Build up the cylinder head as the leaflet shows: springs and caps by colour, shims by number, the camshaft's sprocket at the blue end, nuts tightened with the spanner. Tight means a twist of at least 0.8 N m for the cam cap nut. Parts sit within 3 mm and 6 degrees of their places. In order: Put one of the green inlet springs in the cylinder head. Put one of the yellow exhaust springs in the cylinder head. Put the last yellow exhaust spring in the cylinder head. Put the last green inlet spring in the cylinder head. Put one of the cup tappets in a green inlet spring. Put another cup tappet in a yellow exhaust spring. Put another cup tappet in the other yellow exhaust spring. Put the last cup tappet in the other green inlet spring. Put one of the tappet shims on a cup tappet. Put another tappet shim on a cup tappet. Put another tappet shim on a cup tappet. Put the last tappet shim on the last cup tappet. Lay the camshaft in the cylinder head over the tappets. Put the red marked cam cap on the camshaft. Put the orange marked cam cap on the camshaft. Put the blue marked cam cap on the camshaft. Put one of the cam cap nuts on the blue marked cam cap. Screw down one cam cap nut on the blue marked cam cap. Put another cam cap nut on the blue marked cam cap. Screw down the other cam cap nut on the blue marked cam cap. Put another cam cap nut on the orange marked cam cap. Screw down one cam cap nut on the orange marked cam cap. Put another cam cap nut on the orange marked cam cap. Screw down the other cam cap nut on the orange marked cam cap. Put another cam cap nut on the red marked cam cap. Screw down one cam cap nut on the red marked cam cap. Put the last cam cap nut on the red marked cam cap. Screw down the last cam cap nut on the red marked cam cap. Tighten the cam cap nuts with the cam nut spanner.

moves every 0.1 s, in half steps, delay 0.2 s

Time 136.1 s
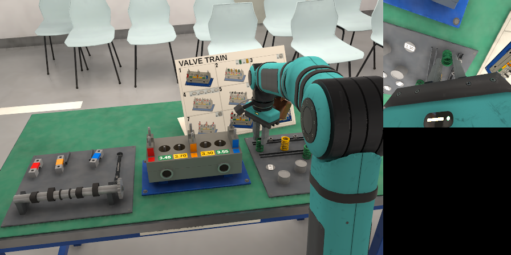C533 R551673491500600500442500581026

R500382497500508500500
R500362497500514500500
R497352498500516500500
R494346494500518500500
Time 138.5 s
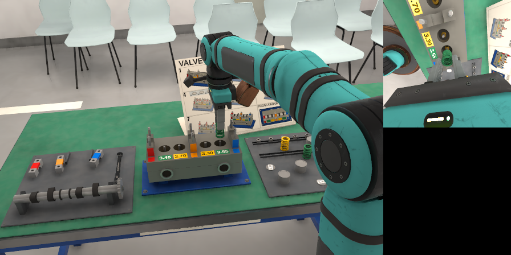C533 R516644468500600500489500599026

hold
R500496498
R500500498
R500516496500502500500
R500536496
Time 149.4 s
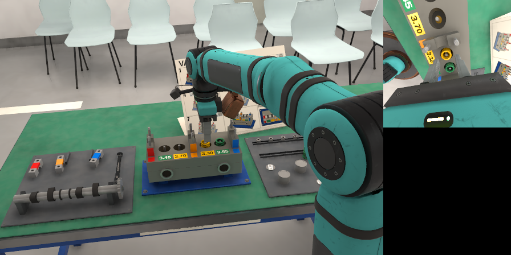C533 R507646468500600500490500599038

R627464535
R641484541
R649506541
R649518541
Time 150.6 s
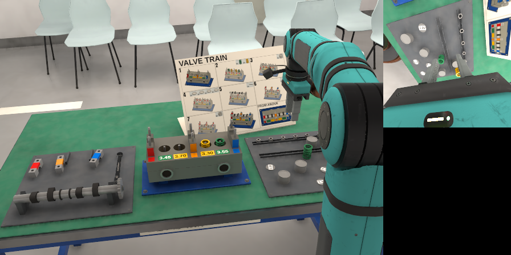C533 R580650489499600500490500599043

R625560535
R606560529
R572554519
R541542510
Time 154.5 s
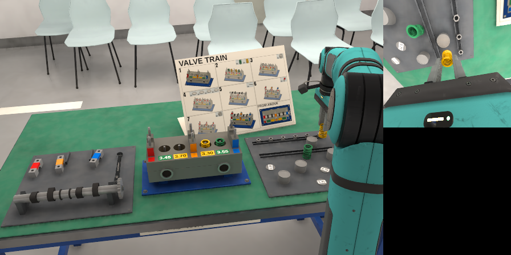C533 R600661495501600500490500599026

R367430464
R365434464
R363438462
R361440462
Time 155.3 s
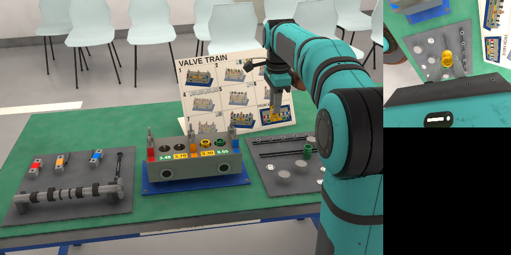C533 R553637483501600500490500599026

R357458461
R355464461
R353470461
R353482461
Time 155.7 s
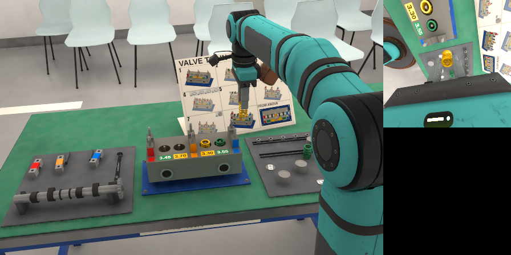C533 R527629476501600500490500599026

R355496461
R363522464
R379546468
R410572475
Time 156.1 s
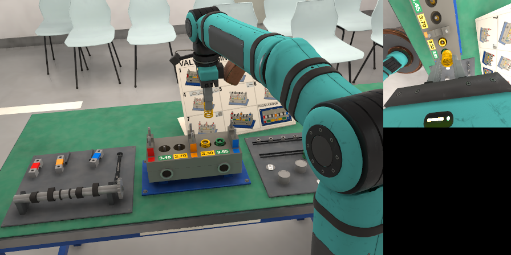C533 R501627469501600500490500599026

R442584482
R469576489
R486556495
R496528498
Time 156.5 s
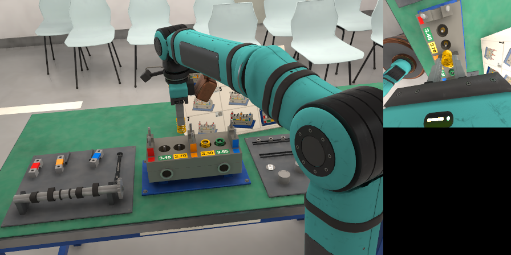C533 R485640465501600500490500599026

hold
hold
hold
R500498498
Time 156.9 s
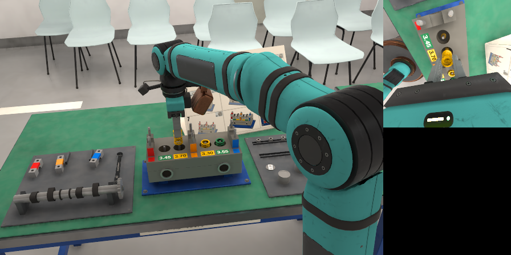C533 R484645465500600500490500599026

hold
R504498498
hold
hold
hold
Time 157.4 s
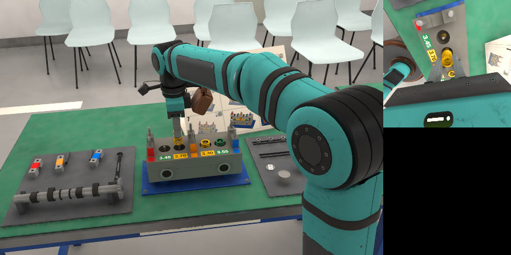C533 R484645465500600500490500599026

hold
R502518496
R502538496
R502554496
R502554498
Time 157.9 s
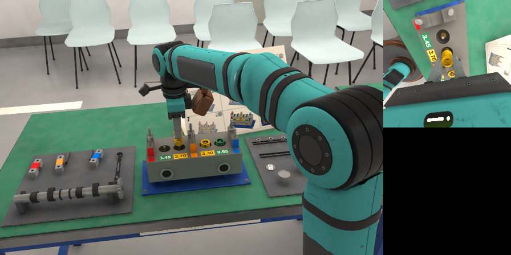C533 R484648465501600500490500599026

R502542498
R502528498
R500514498
hold
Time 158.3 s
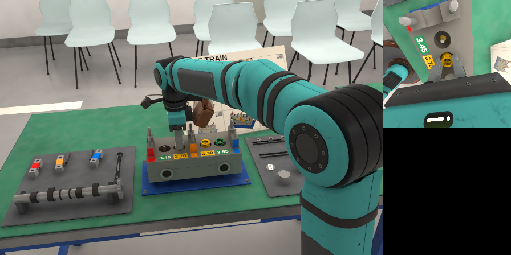C533 R484657465501600500490500599026

hold
R502498498
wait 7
R502496498500500500512
hold
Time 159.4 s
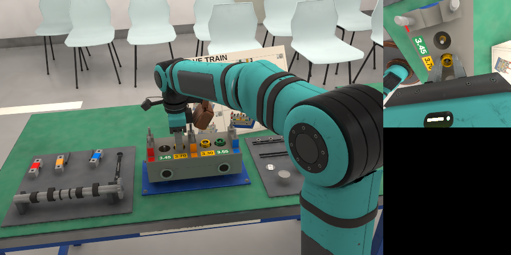C533 R484657465500600500490500599026

hold
hold
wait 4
R502476498
R506450499
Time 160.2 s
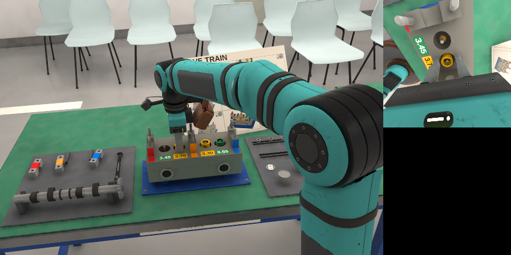C533 R485657465501600500490500599038

R516412500
R532388503
R564386507
R597404512500500502504
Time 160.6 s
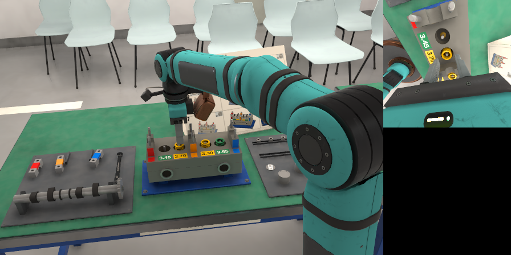C533 R487645465500600500490500599038

R629444515
R647480517500500500500
R653508518
R655520518
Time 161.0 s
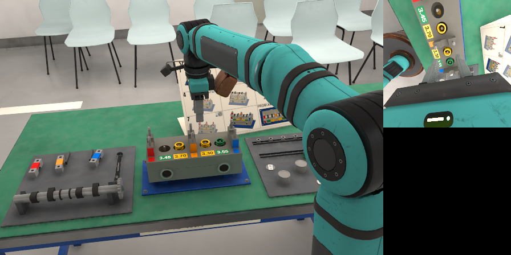C533 R507633468499600500490500599042

R657528520
R657532520
R655536518
R653540518
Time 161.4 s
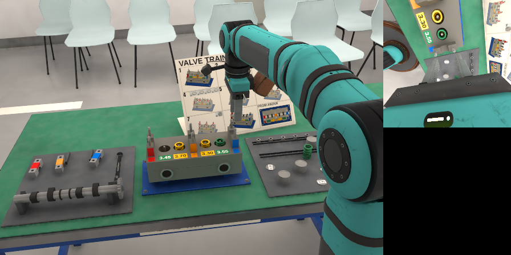C533 R534637472499600500490500599042

R653544518
R651550518
R647560517
R639570517
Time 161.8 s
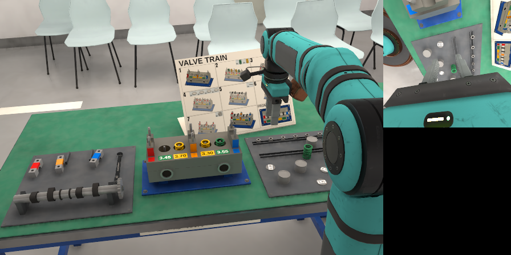C533 R562645475499600500490500599042

R619580514
R593584512
R558574506
R530556501
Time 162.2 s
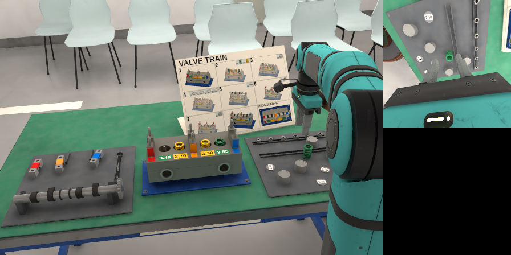C533 R584658478499600500490500599042

R510532499
hold
hold
hold
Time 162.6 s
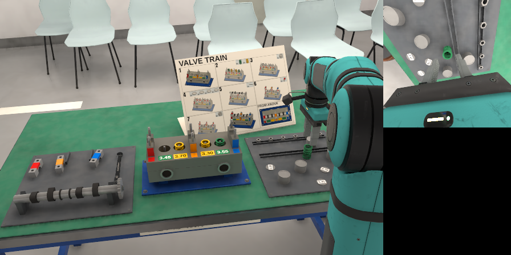C533 R588666479500600500490500599042

hold
hold
hold
R496498498
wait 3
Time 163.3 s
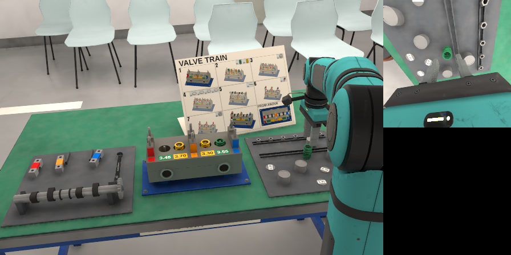C533 R587666479500600500490500599042

R498512500
R498524500
R498534500
R500530500
R500524498
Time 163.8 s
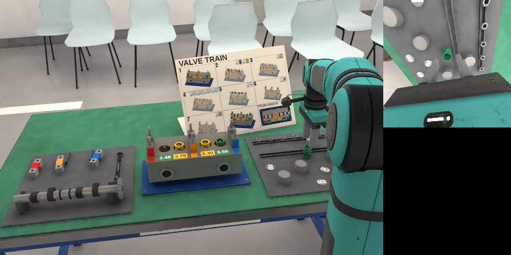C533 R587669479500600500490500599042

R500516498
R498508498
hold
hold
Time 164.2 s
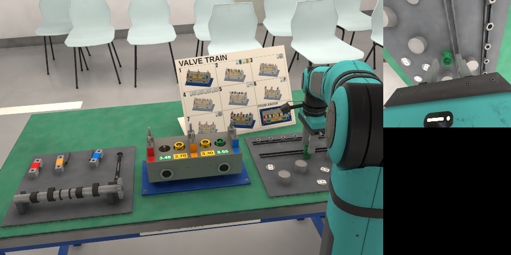C533 R587674479500600500490500599042

hold
R500498498500500500460
R500498498500500500460
R500498498500500500466
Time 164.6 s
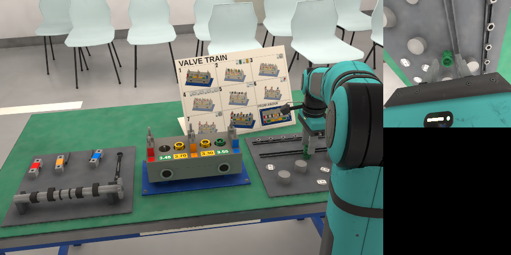C533 R587674479500600500490500599035

hold
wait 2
R498474498
R494446497
R486406497
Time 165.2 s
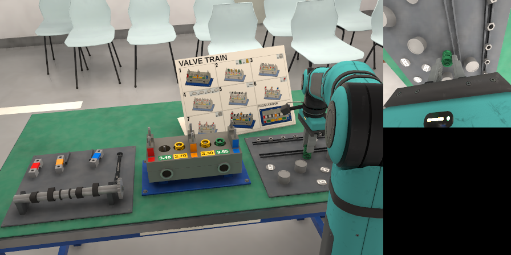C533 R587673479500600500490500599025

R474382495
R450368493
R427370488
R401384486
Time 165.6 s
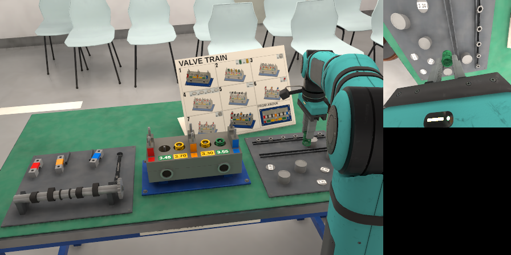C533 R583655478500600500490500599025

R381400482
R365422480
R355440479
R349456478
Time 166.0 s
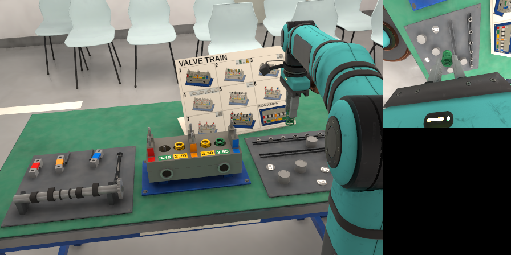C533 R563636476501600500490500599025

R345468478
R343478478
R343484478
R343490478
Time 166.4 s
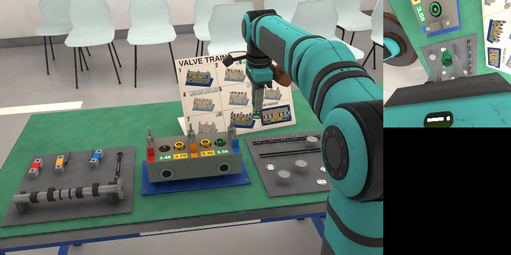C533 R536629472501600500490500599025

R343496478
R341504478
R343512478
R345524478
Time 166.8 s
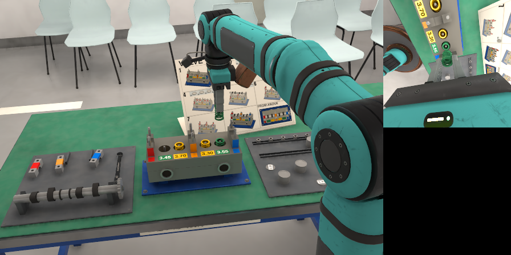C533 R508628468501600500490500599025

R351538479
R373558481
R401572484
R441568490
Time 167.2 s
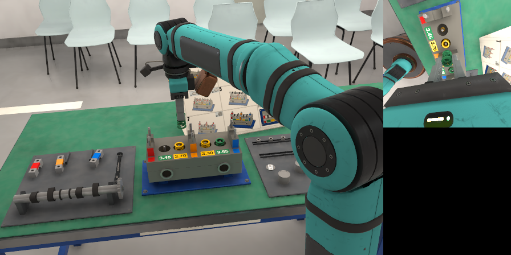C533 R481634465501600500490500599025

R470554495
R490530497
hold
hold
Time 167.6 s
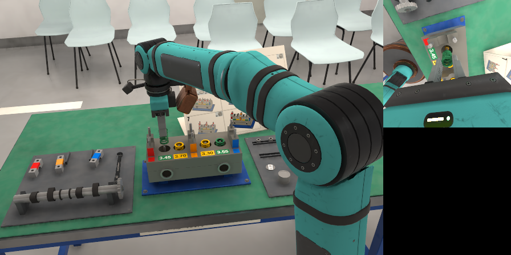C533 R473645464500600500490500599025

hold
hold
hold
R504496498
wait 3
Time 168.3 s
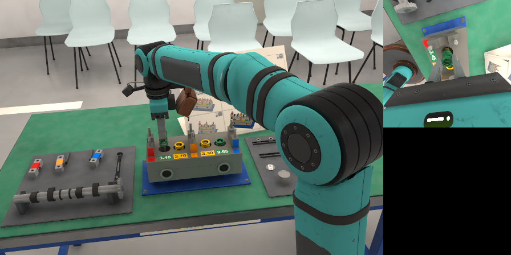C533 R473645464500600500490500599025

R502518498
R502538498
R502554498
R502554498
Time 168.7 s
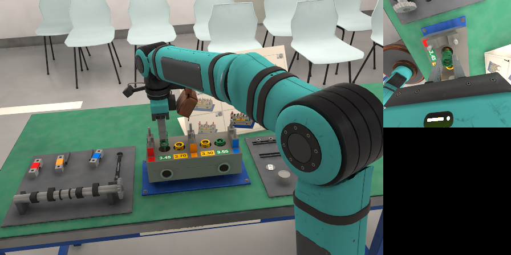C533 R473648464500600500490500599025

R502542498
R502528498
R502512498
hold
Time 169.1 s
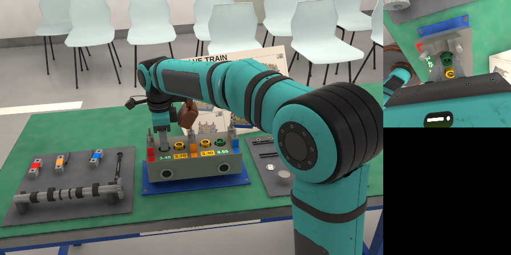C533 R473657464500600500490500599025

hold
R502500498500500500513
hold
hold
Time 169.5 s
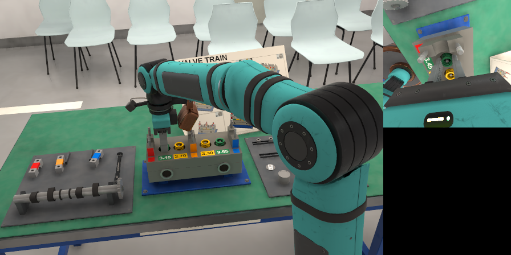C533 R473657464500600500490500599030

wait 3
R502472498
R508446497
R531416493
R560404488500500500510
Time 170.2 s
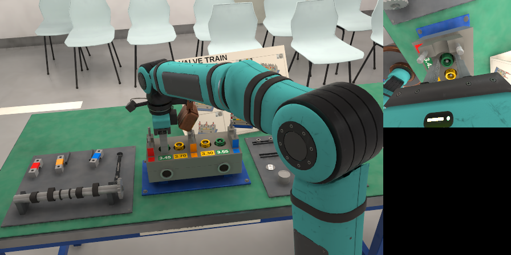C533 R474655464500600500490500599038

R598412484
R629430479
R649454475
R658472474
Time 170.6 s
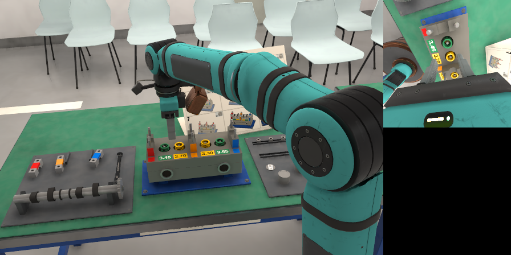C533 R485640462500600500490500599048

R660488474
R660500474
R660510474
R660520472
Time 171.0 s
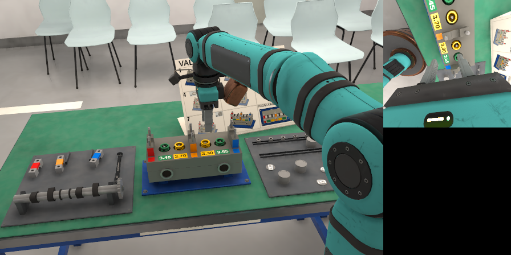C533 R513636458499600500490500599048

R656536474
R647554475
R633580480
R615602482
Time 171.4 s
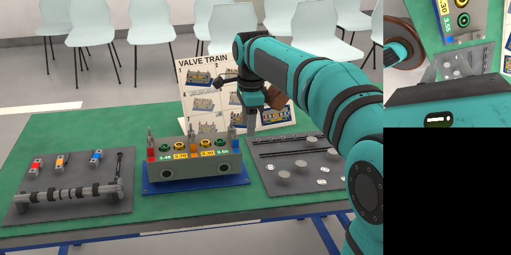C533 R541640453499600500490500599048

R584616487
R553616489
R527594493
R513566495
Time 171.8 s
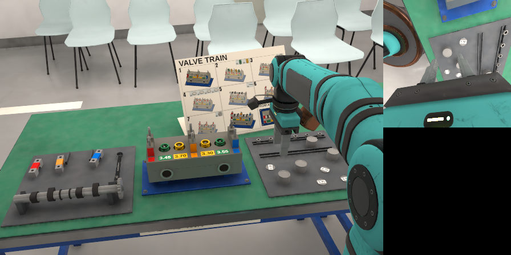C533 R560658451499600500490500599048

R504534498
hold
hold
R500498498
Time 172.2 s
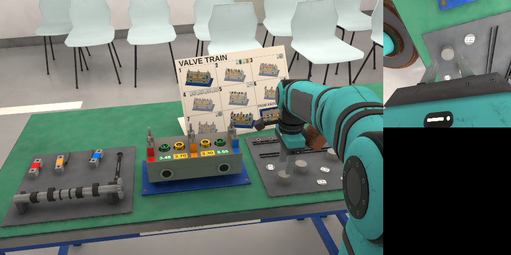C533 R562670450500600500490500599048

hold
hold
hold
R498498498
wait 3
R498514500
R498528502
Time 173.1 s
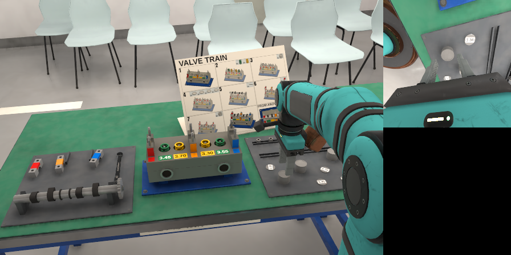C533 R562670450500600500490500599048

R498540502
R498538500
R500530498
R500518498502500500500
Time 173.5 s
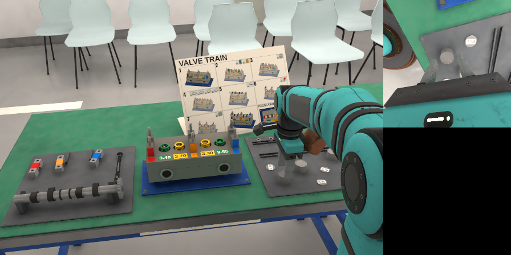C533 R562675451500600500490500599048

R500508498
hold
hold
R500498498500500500460
